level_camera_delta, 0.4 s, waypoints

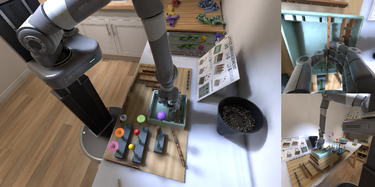R 107 751 449, 12 99 -3, 96 -13 -26, 0, tips 0 -13 175, 30 11 178, 0 11 178, -30 12 178. Base. Camera 835, -8 80 59, 100 10 0

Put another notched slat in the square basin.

R500500500500500500504t500497500i500503500m500503500r500503500 B500500500
